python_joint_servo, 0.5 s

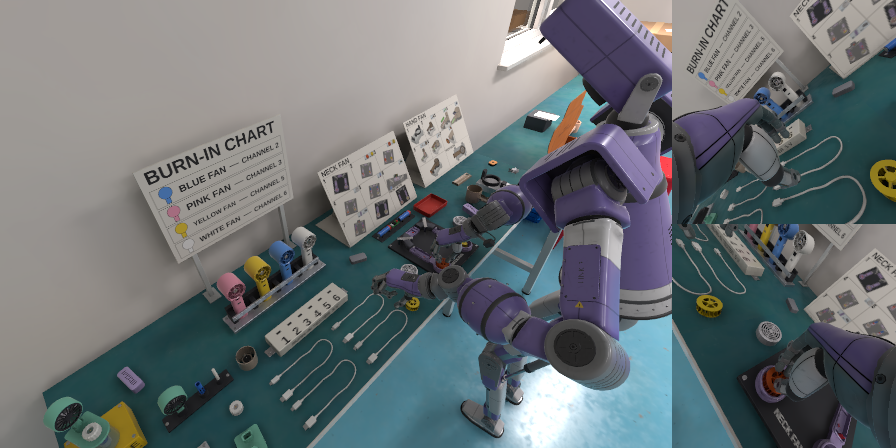R joints 47 9 -82 107 0 -81 60, 312 136 55, 0 0 -100, 89 46 0, 9, tips 15 36 123, 23 60 125, 6 61 125, -10 40 65. L joints -36 54 15 126 -15 -39 66, 329 415 105, 31 23 -92, -93 -14 -34, 51, tips 15 -13 124, 24 -80 125, 6 -80 126, -10 -40 66. Torso joints 498. Base. Camera -23 918 899, 56 -51 -65, -70 -71 -5
right.servo_j([0.817, 0.155, -1.439, 1.859, -0.007, -1.419, 1.046])
right.gripper.move(0.009)
right.move_thumb(0.015, 0.036, 0.123)
right.move_index(0.023, 0.060, 0.125)
right.move_middle(0.006, 0.061, 0.125)
right.move_ring(-0.010, 0.040, 0.065)
left.servo_j([-0.628, 0.935, 0.263, 2.201, -0.266, -0.679, 1.160])
left.gripper.move(0.051)
left.move_thumb(0.015, -0.013, 0.124)
left.move_index(0.024, -0.080, 0.125)
left.move_middle(0.006, -0.080, 0.126)
left.move_ring(-0.010, -0.040, 0.066)
torso.move(0.498)
base.move(0.000, 0.000, 0.000)

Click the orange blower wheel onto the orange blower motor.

right.servo_j([0.817, 0.155, -1.461, 1.811, -0.018, -1.371, 1.069])
right.gripper.move(0.019)
right.move_thumb(0.015, 0.030, 0.125)
right.move_index(0.024, 0.063, 0.126)
right.move_middle(0.007, 0.063, 0.126)
right.move_ring(-0.010, 0.040, 0.066)
left.servo_j([-0.626, 0.938, 0.264, 2.200, -0.262, -0.678, 1.160])
left.gripper.move(0.052)
left.move_thumb(0.015, -0.014, 0.124)
left.move_middle(0.006, -0.079, 0.125)
